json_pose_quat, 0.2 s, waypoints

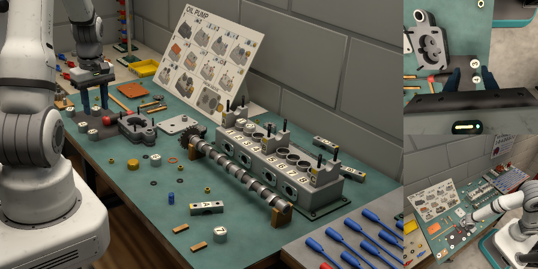R 329 336 103, 0 -1 -100, -100 -8 0, 44. Base. Camera -135 -857 709, 50 72 -48, 83 -56 1
{"arm": {"position": [0.329, 0.336, 0.103], "rotation": [0.001, 0.735, -0.678, 0.004], "gripper": 0.044}, "base": [0.000, 0.000, 0.000]}

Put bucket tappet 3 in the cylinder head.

{"arm": {"position": [0.319, 0.347, 0.077], "rotation": [0.001, 0.738, -0.675, 0.004]}}
